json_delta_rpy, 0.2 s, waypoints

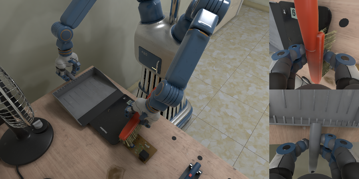R 634 -117 948, 17 4 -98, 98 6 17, 16, tips 0 -20 115, 15 19 117, -15 19 117. L 580 297 952, 20 -44 -87, -21 85 -48, 29, tips 0 25 115, 15 -25 117, -15 -27 116. Camera 888 606 1617, -46 -48 -75, -71 70 -1

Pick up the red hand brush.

{"right": {"position": {"x": 0.6, "y": 0.6, "z": 6.0}, "rotation": {"roll": -1.2, "pitch": 0.6, "yaw": 0.0}, "grip": 0.01, "thumb": {"thumb_x": 0.0, "thumb_y": 16.6, "thumb_z": -10.3}, "index": {"index_x": 0.1, "index_y": -14.6, "index_z": -7.7}, "middle": {"middle_x": 0.0, "middle_y": -12.5, "middle_z": -7.3}}, "left": {"position": {"x": -0.2, "y": -0.6, "z": -1.3}, "rotation": {"roll": -0.1, "pitch": 0.1, "yaw": 0.0}, "grip": 0.12, "thumb": {"thumb_x": 0.0, "thumb_y": -6.8, "thumb_z": -2.9}, "index": {"index_x": -0.6, "index_y": 7.4, "index_z": -2.7}, "middle": {"middle_x": 0.8, "middle_y": 6.8, "middle_z": -2.6}}}
